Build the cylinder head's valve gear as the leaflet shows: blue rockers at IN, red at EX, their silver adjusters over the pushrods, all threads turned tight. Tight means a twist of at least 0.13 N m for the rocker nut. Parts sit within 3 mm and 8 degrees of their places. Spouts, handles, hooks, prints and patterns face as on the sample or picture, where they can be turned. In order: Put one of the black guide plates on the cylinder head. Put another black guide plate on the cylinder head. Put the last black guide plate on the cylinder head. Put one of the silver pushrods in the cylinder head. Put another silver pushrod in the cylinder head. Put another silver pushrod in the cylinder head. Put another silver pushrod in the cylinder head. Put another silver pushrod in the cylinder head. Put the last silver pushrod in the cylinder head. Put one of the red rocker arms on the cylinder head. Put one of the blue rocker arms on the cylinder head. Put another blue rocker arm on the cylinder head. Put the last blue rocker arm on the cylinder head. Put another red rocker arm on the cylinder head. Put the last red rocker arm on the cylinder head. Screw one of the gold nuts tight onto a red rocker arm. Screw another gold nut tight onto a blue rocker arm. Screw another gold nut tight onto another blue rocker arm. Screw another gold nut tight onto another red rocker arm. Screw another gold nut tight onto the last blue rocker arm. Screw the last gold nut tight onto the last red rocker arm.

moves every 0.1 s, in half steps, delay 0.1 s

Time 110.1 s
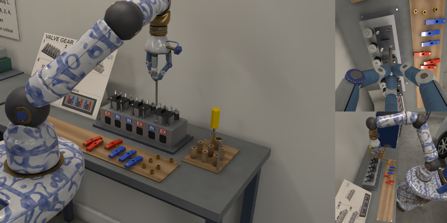C525 R496622577500600500405500469002t500491646i508505646m492505646e475556499

hold
hold
R500510502498500502500
R500522502496498504500
R500524502
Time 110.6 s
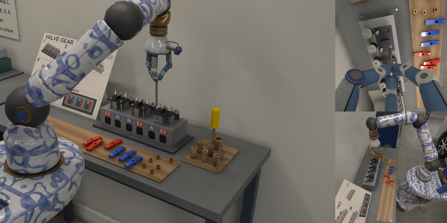C525 R496624577499600499405498469002t500491646i508505646m492505646e476558500

R500520500
R500516500
R500514500
R500512500
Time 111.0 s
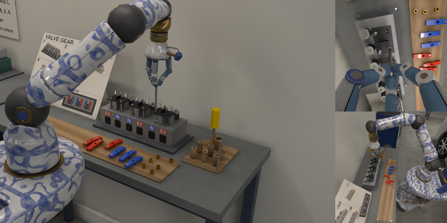C525 R496628577498600498405497468002t500491646i508505646m492505646e477559500

R500510500
hold
R500500500
hold
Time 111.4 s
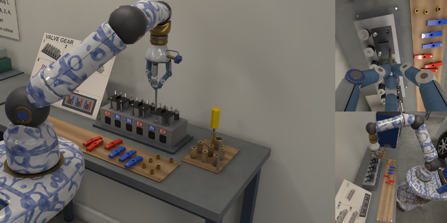C525 R496630577498600498405497468002t500491646i508505646m492505646e477559500

hold
R500510500
R500522500e510512499
R500532500
R500538498
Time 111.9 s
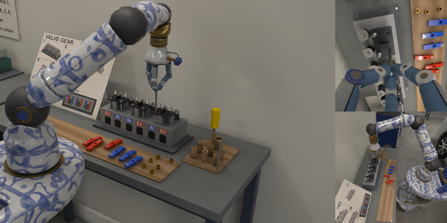C525 R496634577498600498405497468002t500491646i508505646m492505646e479561500

R500544500
R500550500
R500552500
R500550500
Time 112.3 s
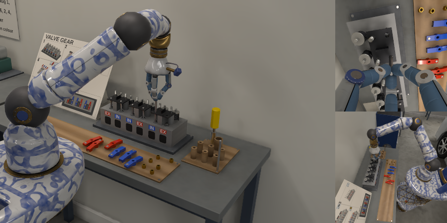C525 R496644577498600498405497468002t500491646i508505646m492505646e481565501

R498540500t500509495m513491491
R500528500
R500518500
R500510500
